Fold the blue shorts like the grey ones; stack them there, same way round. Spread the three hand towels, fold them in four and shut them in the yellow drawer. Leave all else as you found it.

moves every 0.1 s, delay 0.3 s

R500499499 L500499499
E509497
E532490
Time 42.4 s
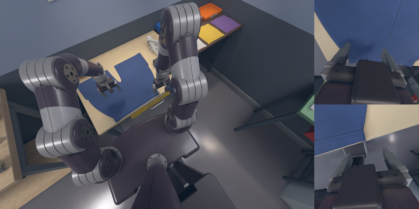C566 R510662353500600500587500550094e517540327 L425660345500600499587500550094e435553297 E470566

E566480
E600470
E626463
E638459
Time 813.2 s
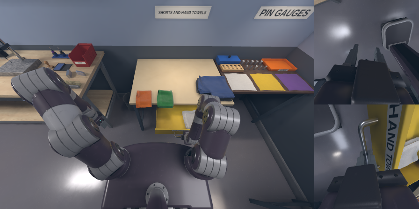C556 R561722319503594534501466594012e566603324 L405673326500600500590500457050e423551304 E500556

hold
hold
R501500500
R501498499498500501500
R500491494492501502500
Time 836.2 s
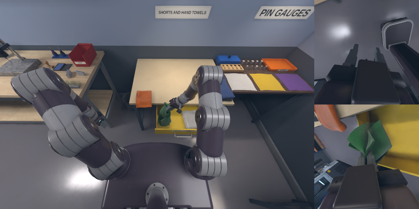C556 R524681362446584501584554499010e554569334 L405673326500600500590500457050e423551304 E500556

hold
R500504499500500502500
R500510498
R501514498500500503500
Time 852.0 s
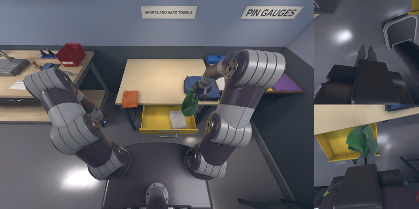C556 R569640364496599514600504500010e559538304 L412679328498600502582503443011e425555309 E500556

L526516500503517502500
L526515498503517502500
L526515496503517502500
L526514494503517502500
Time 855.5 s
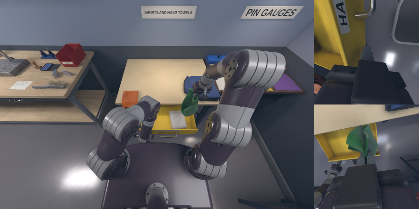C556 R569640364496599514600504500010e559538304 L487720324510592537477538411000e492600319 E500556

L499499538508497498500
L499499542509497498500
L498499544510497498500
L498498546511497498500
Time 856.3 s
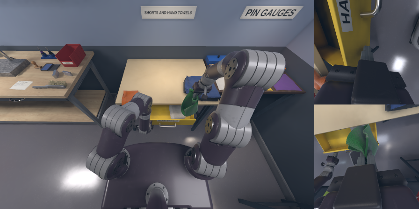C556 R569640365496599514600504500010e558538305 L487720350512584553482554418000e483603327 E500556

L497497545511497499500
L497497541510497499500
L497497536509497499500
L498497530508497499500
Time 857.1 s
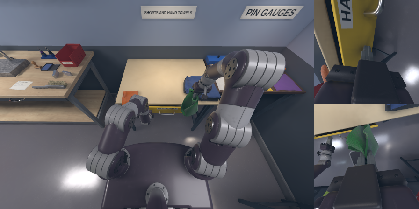C556 R569640365496599514600504500010e558538305 L487721382512568572489573433000e477613331 E500556

hold
hold
hold
hold
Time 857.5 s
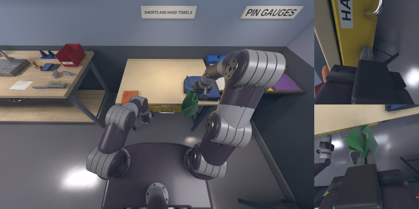C556 R569640364496599514600504500010e558538304 L487721384512566574489575435000e477614332 E500556

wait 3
R496498500500504500500 L497492500501498499500
R493498501500508501500 L497488494501498498510
R490498503501513501500 L497484486499499497507
R489497503501516502500 L498482480498499496500
R488497503501518502500 L498481479498499496500
R488497503501519503500 L498482479498499496506
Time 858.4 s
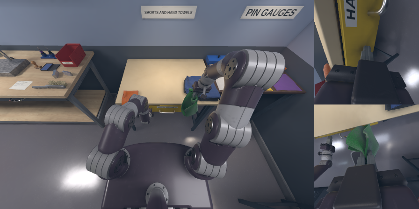C556 R568640365496599514600505495010e558538304 L487719383512566574492575435009e477612331 E500556

R488497504501518503500 L498482481498499495500
R487497504501518503500 L498482482497499495506
R487498504501518503500 L497482483496498494500
R488498503501518503500 L496482484496497493503
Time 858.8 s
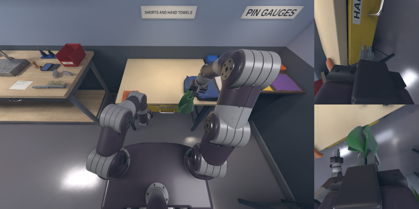C556 R563639367497599516595508471010e556538304 L486711375514567572497573432006e477603330 E500556

R488498503500519504500 L494482484496497492500
R487497503500518504500 L493482485496497492503
R487497504501518504500 L490483485495496492500
R488497504501518503500 L488483486495496492503
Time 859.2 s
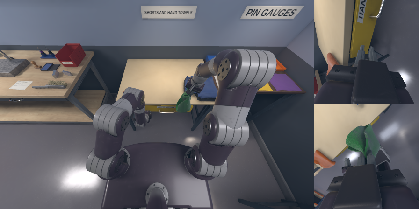C556 R558639369497598518584512448010e554538305 L485704368518570570505570429015e475594328 E500556

R487498503500518503500 L487482487495497492500
R487498503500519503500 L486482488495497491503
R487498503501519504500 L486483489495496491500
R488498503501518504500 L486484489495496492503
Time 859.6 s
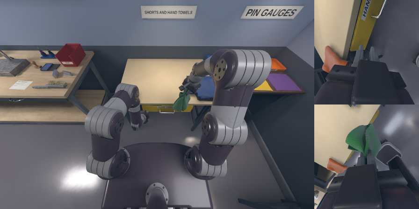C556 R553638371497598519568516428010e552538305 L481697362522572566517564425021e469586327 E500556

R488498503500518504500 L486484490495496492500
R488498503500518503500 L486484491495496492500
R488499503501518503500 L487485492495497492500
R488499503501518504500 L488485492495497492504
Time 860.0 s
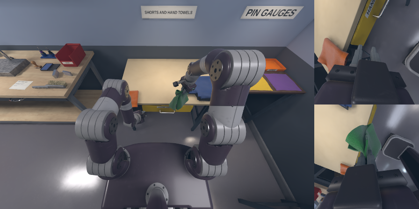C556 R548638372498598520546519413010e549539306 L476689357528574562528555422027e460578325 E500556

R489499503500518504500 L490486493495496492500
R489499503500518504500 L491486494495496492500
R489499503501518504500 L492487494494496492500
R488499503501518504500 L491487494493496492503
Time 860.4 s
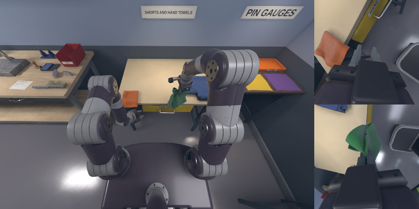C556 R543638374498598521522521405010e547539307 L470683354533575558538545420031e450571322 E500556

R489498502501518504500 L492487494493495493500
R489498502501519504500 L492488495494495493500
R489499503501518504500 L493489495494496492500
R489499503501518504500 L493489495493496492504
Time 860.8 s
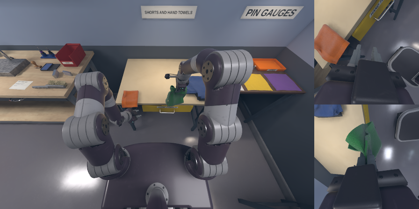C556 R538638376498598521496521402010e545540308 L466678352538575554548533419034e444565319 E500556

R489499503501518504500 L493489496493496493500
R490499502501518504500 L493489496494496493500
R490499502501518504500 L494489496494496492500
R490499503501518504500 L495490497494496492500
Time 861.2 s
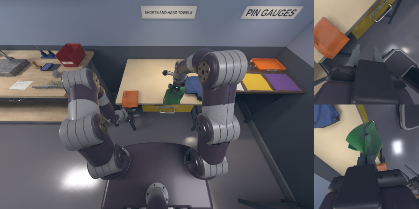C556 R534637378499597523470521407010e543541308 L463673350543576549556520420038e439560317 E500556

R492499502500515504500 L496492498495496494500
R494499501500511503500 L497494499496497496503
R497499500501507501500 L498496499
L500498499499500499500
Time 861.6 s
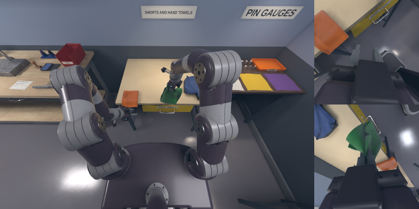C556 R529637379500597524447520418010e541542309 L460669349548575545563506422038e435556315 E500556

hold
L501499499500500500503
hold
hold
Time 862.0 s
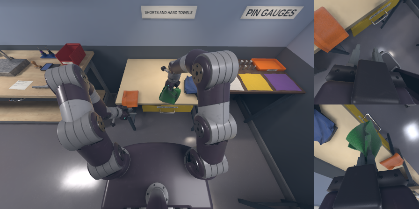C556 R527638380500597524438519424010e540542310 L459667349550575543565501424038e434555314 E500556

hold
hold
L502499499
hold
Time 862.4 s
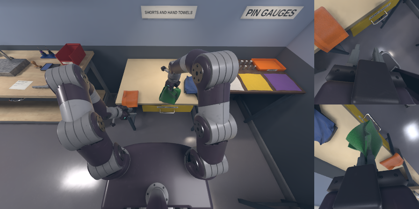C556 R527638380500597524438519424010e540542310 L459667349550575543565501424041e434555314 E500556

hold
L501499499
hold
hold
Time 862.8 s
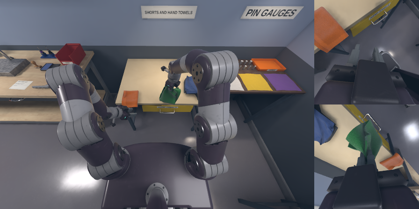C556 R527638380500597524438519424010e540542310 L460667349550575543565501424041e434555314 E500556

hold
R501495499e500496502 L500495499e499497502
R501488499e500490502 L500488499e499490502
R500480499e500482501 L501481499e499482501
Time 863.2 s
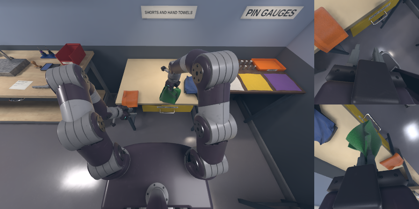C556 R527638380500597524438519424010e540542310 L460667349550575543565501424041e434555314 E500556

R500475499e500478500 L501475499e500477499
R501470499e501475499 L500470499e501472497
R501472498e501476500 L500472499e500474498
R501475498e500477501 L501475499e500476500
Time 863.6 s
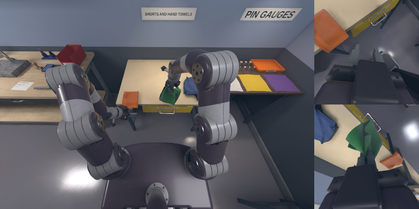C556 R527637380500597524438519424010e540542309 L460667349550575543565500424041e434555314 E500556

R500476499e500478502 L501476499e500478501
R501477500e500478502 L501477499e499478501
R501479499e500479503 L501479499e499481502
R501484498e500481504 L501484499e498485504
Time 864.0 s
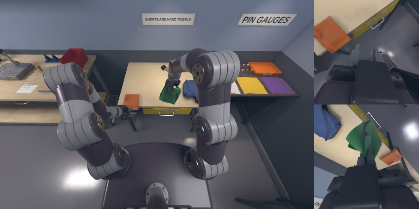C556 R527636380500597524438519424010e540541309 L460665349550575543565501424041e435553314 E500556

hold
R500498499
L500499499
hold
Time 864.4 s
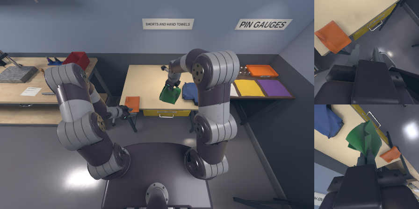C556 R527637380500597524438519424010e540542309 L460667349550575543565500424041e434555314 E500556

hold
hold
hold
B505500500
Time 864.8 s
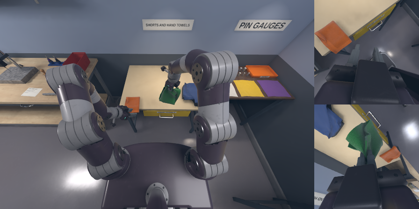C556 R527638380500597524438519424010e540542310 L460667349550575543565501424041e434555315 E500556

B514500500
B525500500
B535499500
B545499499
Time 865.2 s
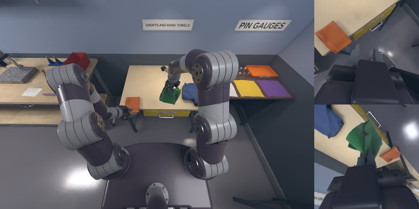C556 R527637380500597525438520424010e540542310 L460667349550575543565501424041e434555315 E500556

B553499499
B558499499
B561499500
B563499500
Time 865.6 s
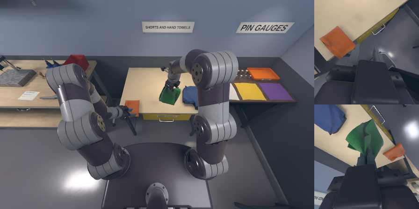C556 R527637380500597525438520424010e540542311 L460667349550575543565501424041e434555316 E500556

B562499500
B560499499
B555499499
B548499500
